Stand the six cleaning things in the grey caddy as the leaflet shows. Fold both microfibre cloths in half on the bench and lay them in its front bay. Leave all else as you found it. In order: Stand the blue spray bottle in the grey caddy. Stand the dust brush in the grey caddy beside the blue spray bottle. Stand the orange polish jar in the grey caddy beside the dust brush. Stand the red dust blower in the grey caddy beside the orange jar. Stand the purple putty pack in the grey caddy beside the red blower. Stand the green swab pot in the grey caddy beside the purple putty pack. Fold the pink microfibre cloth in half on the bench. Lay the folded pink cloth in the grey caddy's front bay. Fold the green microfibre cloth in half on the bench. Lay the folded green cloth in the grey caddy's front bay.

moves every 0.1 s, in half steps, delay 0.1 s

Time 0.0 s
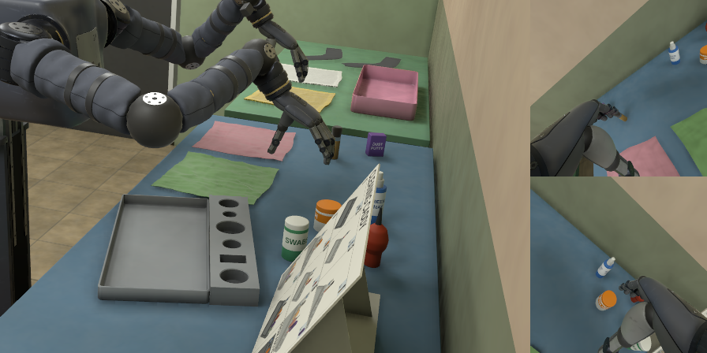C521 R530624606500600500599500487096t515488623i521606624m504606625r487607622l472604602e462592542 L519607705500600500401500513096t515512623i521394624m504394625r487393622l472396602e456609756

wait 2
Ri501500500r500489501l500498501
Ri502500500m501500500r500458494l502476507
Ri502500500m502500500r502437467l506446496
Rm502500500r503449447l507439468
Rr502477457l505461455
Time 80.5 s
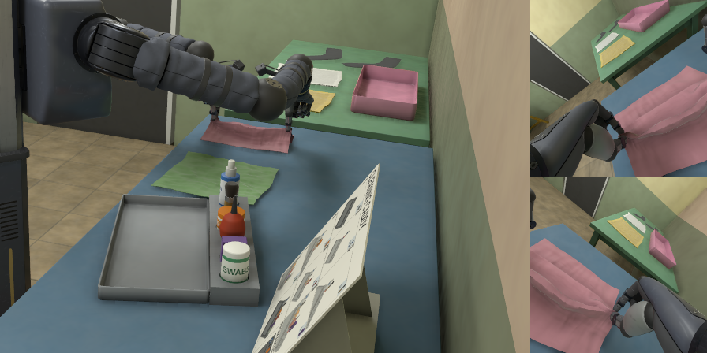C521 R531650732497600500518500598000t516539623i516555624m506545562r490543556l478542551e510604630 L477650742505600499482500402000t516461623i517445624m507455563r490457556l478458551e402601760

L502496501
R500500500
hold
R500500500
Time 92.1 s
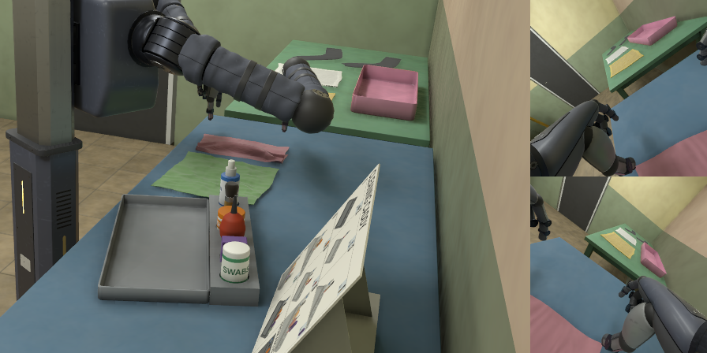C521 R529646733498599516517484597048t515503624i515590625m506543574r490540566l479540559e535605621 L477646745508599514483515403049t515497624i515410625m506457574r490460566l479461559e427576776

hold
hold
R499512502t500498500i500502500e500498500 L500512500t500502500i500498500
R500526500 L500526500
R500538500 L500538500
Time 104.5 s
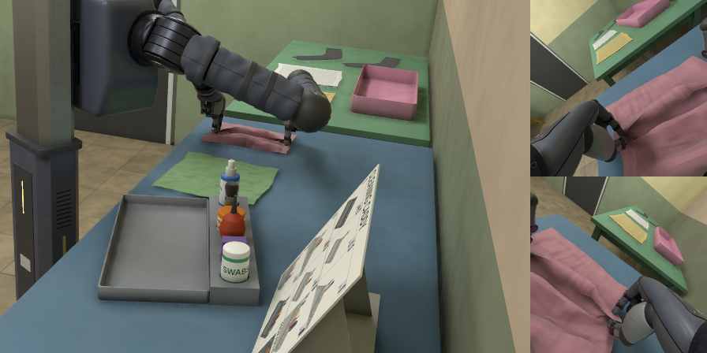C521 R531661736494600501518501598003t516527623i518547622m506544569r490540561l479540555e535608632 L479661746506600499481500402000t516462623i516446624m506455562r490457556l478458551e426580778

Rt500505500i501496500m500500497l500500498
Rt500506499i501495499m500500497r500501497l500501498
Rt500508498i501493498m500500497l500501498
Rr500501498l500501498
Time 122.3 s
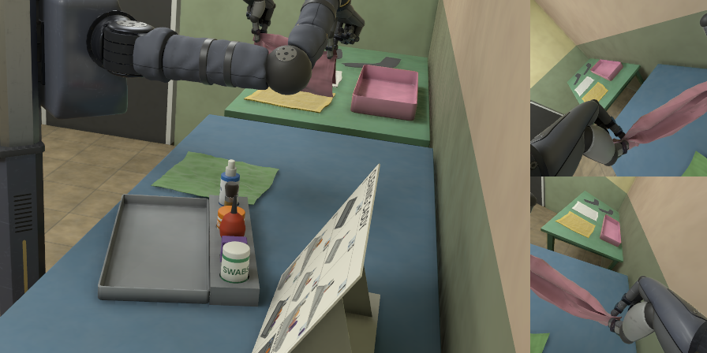C521 R549584673495600503558500582001t515528624i518544623m506545563r490543556l478541551e518577591 L505584704504600497442500419000t516470624i518454624m506455563r490457556l478458551e431535746

R497498497 B457503423
L498500499 B455503422
B455503421
B455504419
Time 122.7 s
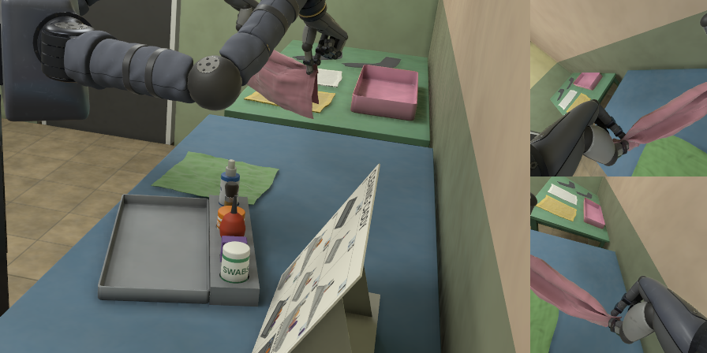C521 R533584627496600504575500566001t514529624i518544623m506545563r490543556l478541551e485577555 L498584667503600496425500434000t516470624i518454624m506455563r490457556l478458551e436535726

L497498500498500499500 B455504419
B456503424
B458503428
L499500507 B461503431
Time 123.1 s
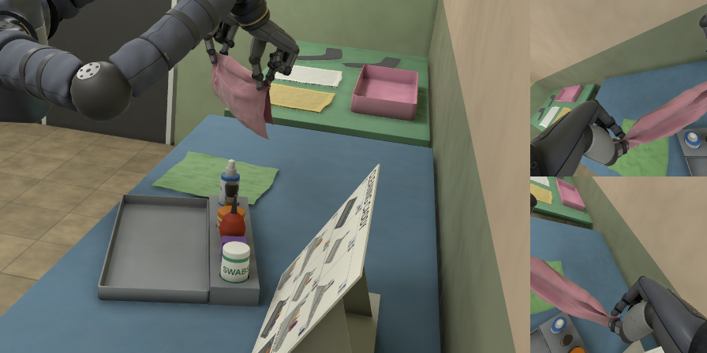C521 R506584585498600505589500546001t514529624i518544623m506545563r490543556l478541551e443577526 L482584632502600495411500454000t516470624i518454624m506455563r490457556l478458551e436535704

B464503436
B467502444
B471502452
R502500504 B477502459
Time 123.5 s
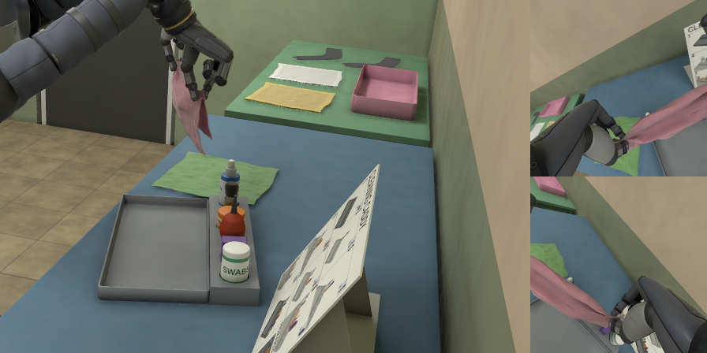C521 R479583557499600506596500529001t514529624i518544623m506545563r490543556l478541551e403577511 L463584608501600495404500472000t516470624i518454624m506455563r490457556l478458551e432535687

B482501467
B487501477
R506502502 L505502504 B492501486
R505500504 L505500504
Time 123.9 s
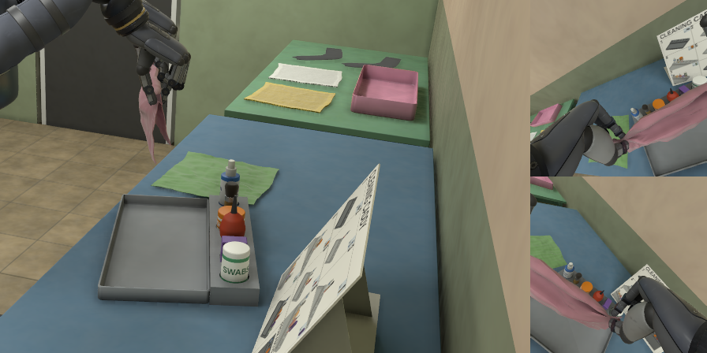C521 R464583546499600506598500520001t514529624i518544623m506545563r490543556l478541551e382577506 L453584599501600495402500480000t516470624i518454624m506455563r490457556l478458551e428535678

R505500504 L505500504
hold
hold
hold
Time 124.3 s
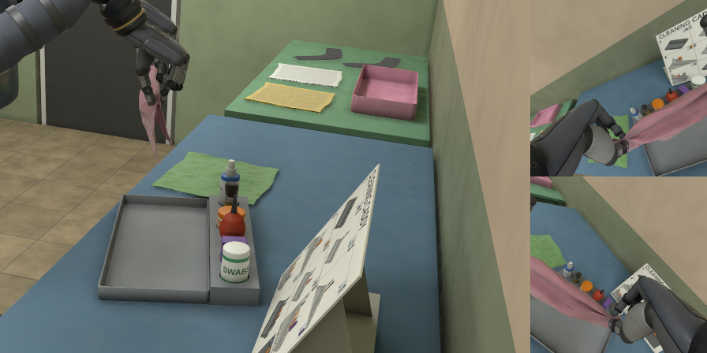C521 R464584546499600505598500520001t514529624i518544623m506545563r490543556l478541551e381577506 L454584599501600494402500481000t516470624i518454624m506455563r490457556l478458551e428535678

hold
hold
hold
B500500500
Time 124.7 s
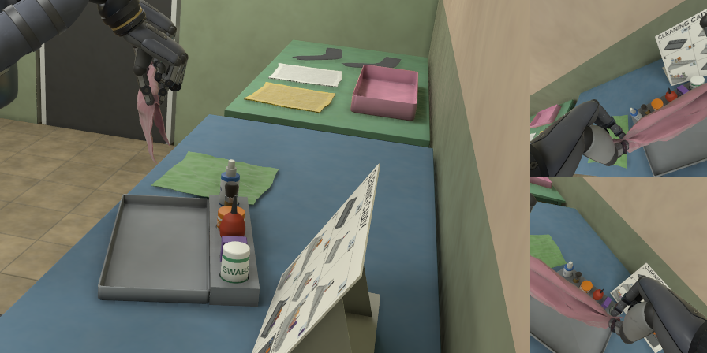C521 R464583546499600505598500520001t514529624i518544623m506545563r490543556l478541551e381577506 L453584598501600494402500481000t516470624i518454624m506455563r490457556l478458551e428535678

hold
hold
hold
hold
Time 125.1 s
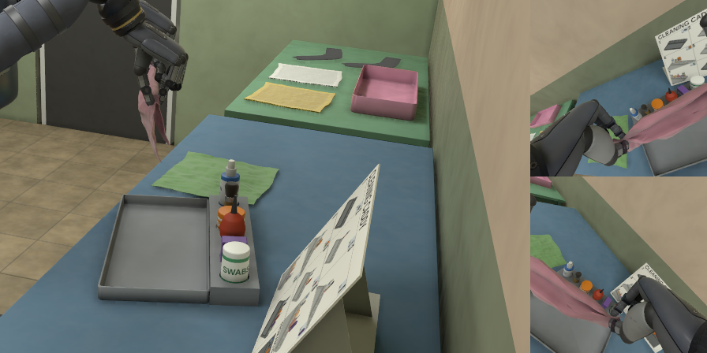C521 R464583546499600505598500520001t514529624i518544623m506545563r490543556l478541551e380577506 L453584598501600494402500481000t516470624i518454624m506455563r490457556l478458551e428535678

hold
hold
hold
hold
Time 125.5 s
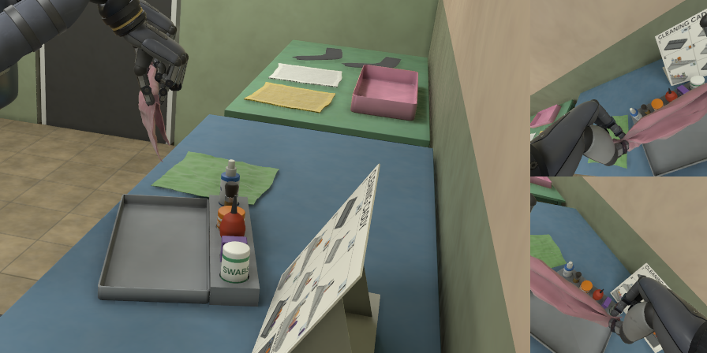C521 R464583546499600505598500520001t514529624i518544623m506545563r490543556l478541551e381577506 L453584598501600494402500481000t516470624i518454624m506455563r490457556l478458551e428535678

hold
hold
hold
hold
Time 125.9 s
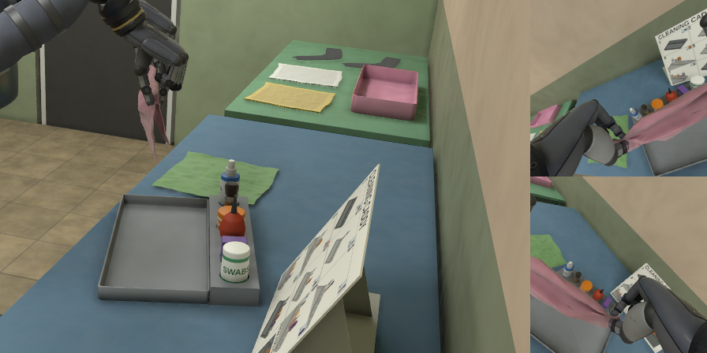C521 R464583546499600505598500520001t514529624i518544623m506545563r490543556l478541551e381577506 L453584598501600494402500481000t516470624i518454624m506455563r490457556l478458551e428535678

hold
hold
hold
hold
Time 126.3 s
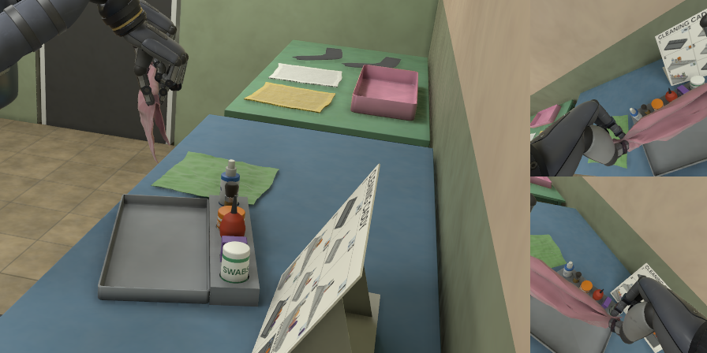C521 R464583546499600505598500520001t514529624i518544623m506545563r490543556l478541551e381577506 L453584598501600494402500481000t516470624i518454624m506455563r490457556l478458551e428535678

R505514497 L507512498
R514532493500502500500 L518530494
R524556486499504502500 L533554488500502500500
R534572484500506500500 L544574484500506500500
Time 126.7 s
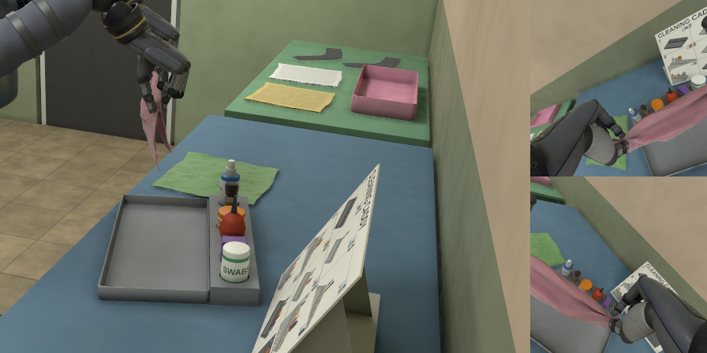C521 R466588545499600505598500519001t514529624i518544623m506545563r490543556l478541551e380578506 L456588598501600494402500481000t516470624i518454624m506455563r490457556l478458551e429536677

R538584482500506500500 L550582484500508500500
R536586481500508500500 L551584482500508500500e518546484
R536584481498508499500 L550584484500506500500e515544481
R536582481498508499500 L548582482498506499500
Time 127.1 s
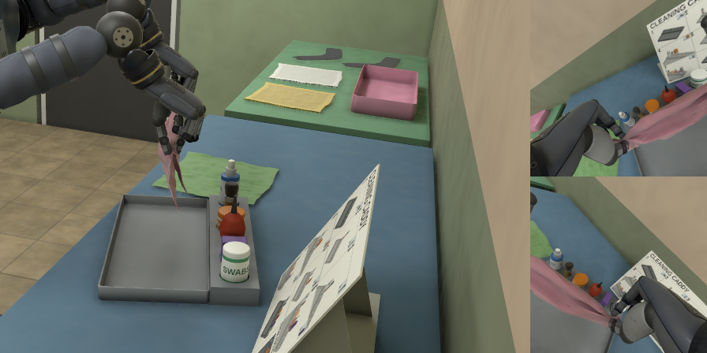C521 R474606541499600505599501513001t514529624i518544623m506545563r490543556l478541551e381585507 L467606594500600495401499487000t516470624i518454624m506455563r490457556l478458551e434546674

R537582484500506500500 L550582484498506499500
R537580486501506498500 L550580487501506498500
R540574492 L548574492500504497500
R537568496e520520516 L538570498498502499500e508542491
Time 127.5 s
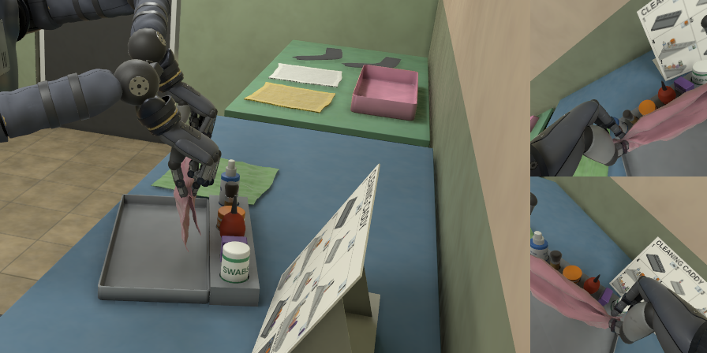C521 R482624537499600506600500509001t514529624i518544623m506545563r490543556l478541551e383592509 L477623591500600495400500491000t516470624i518454624m506455563r490457556l478458551e437558670

R517564501 L520564501e505534491
R497558500 L499558502500500497500e503528490
R473550498499500494500 L474550500499500494500
R460540495500502490500 L457540496499500492500e503522497
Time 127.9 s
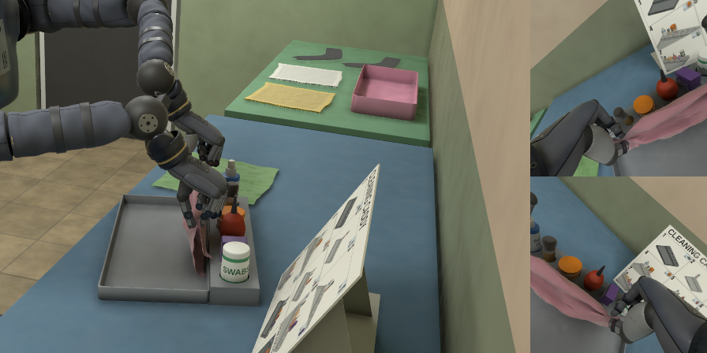C521 R485637537500600505600500509001t514529624i518544623m506545563r490543556l478541551e385597511 L480637591501600495400501491000t516470624i518454624m506455563r490457556l478458551e438566667

R451532494500502487500 L450532495502500488500e503530500
R448530497501500486500 L448530497501500486500e503536497
R448530497503500484500 L448530497501500483500e501540493
R450532495502500481500 L450532495502500481500e499546486
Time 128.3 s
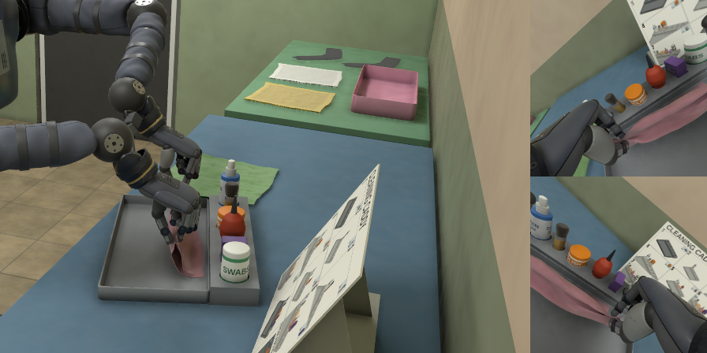C521 R475645536510599506599490508001t514529624i518544623m506545563r490543556l478541551e372600505 L470645590510599495401510491000t516469624i518454624m506455563r490457556l478458551e438572667

R451532496501500480500e459498487 L453534495504500480500e496550483
R454534496501500480500e437500485 L456534497502500478500e497554482
R460536498504500480500 L460534498501500480500e491556482
R466532498502500481500 L466532498500500482500e490554484
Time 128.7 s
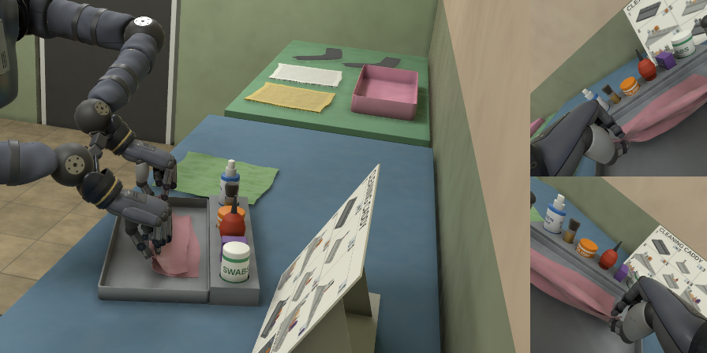C521 R465652535525597507596475508001t514529624i518545623m506545563r490543556l478541551e358601500 L461652589525597497404525492000t516469624i518454624m506455563r490457556l478458551e438583664

R474528497501500483500 L474530500501500483500e489548486
R481524498502498488500 L480524499502500488500e490536490
R489512501501498493500 L490514500502500494500e494520492
R497504500
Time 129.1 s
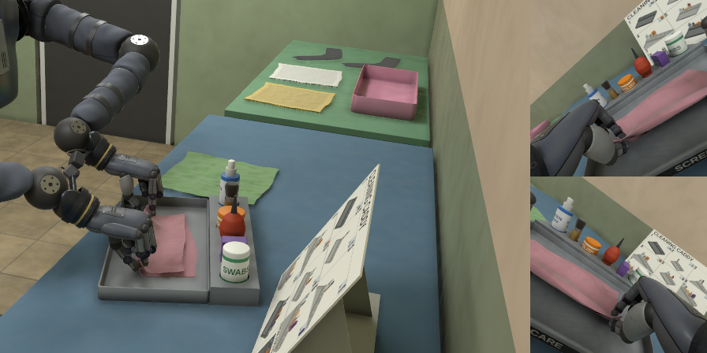C521 R460657535535593508593465508001t514529624i518545623m506545563r490543556l478541551e349603499 L456657588535593497407535492000t516469624i518454624m506455563r490457556l478458551e436593661

hold
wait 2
Ri501491496r499500500 L500500500
Rt502507498i500499499m500499502r499499502l500500501 Lt500493499i500502499m500500502r500501502l500501501
Rt501499500i498515502m500500506r500499504l501497503 Lt499502500i498486502m500501507r500501504l501502505e499512504
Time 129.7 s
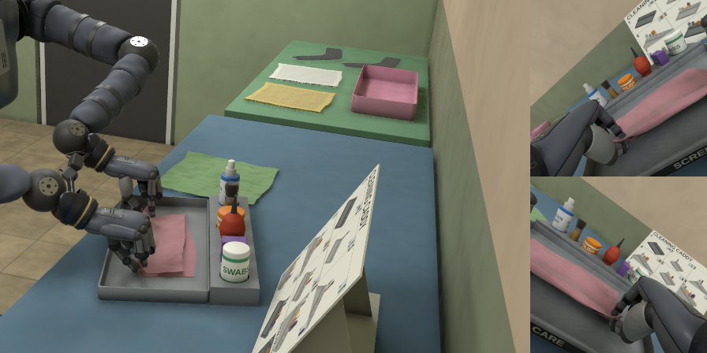C521 R460657535535593508593464508001t514529624i518545623m506545563r490543556l478541551e348603499 L456657588536593498407536492000t516469624i518454624m506455563r490457556l478458551e435594660

Rt501494501i497527503m500499510r500498508l501498505 Lt500508501i498476502m500500508r500501506
Rt501491501i498526501m500499509l500499504 Lt500510500i498476500m500500506r500501505l500501506
Rt501494501i499514500m500499504l500500503 Li499485500m500499503r500500502l500501504
Rm500500502r500500502 Lt500503500m500500502r500500502
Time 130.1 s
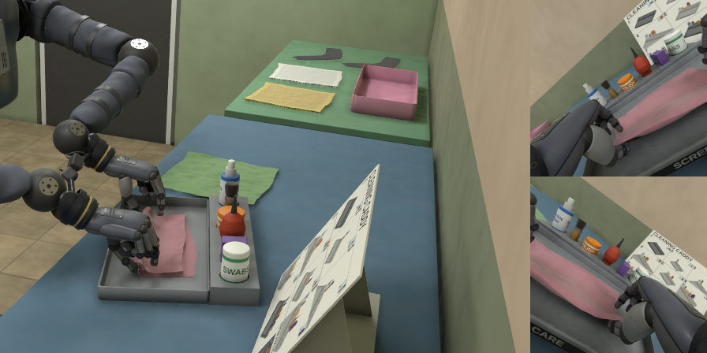C521 R460657535535593508593464508016t515525624i515568626m506543572r490541563l479539556e348603499 L456657588536593498407536492016t515475624i516434626m506456571r490459562l479460556e435595661

Rt500499500r500500502l500500502 Li500499500r500500502
R499498502 L500498500l500500501
R499488502499500504500l501500502 L497488500497500503500m500501501r500500502e502502507
R497476500499500507500 L497474500499500507500e504502514
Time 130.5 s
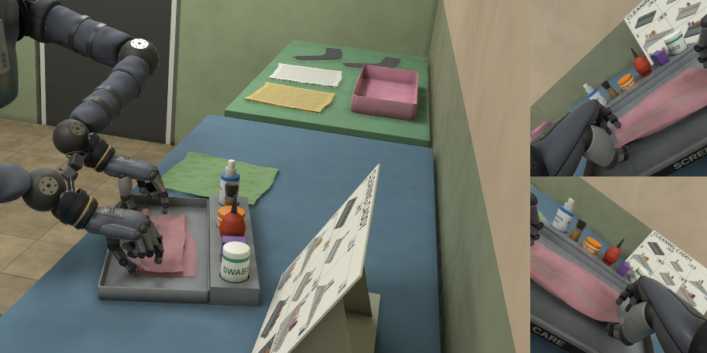C521 R460657535535593508593464508020t515522624i515572625m507543574r490540566l478539558e348603499 L456657588536593498407535492021t515478624i515428625m506456573r490459564l478461559e435595661

R496460499500500513500 L496460502500500510500m500501501r500501501e504506517
R493448499499500517500t500496500i500504500 L493448499499500514500t500505500i500495500r500501501e506504521
R494436501498500522500t500487500i500512500 L494440501498500522500t500513500i500487500e506502521
R497432500497500526500i500512500 L497434500498500527500t500512500
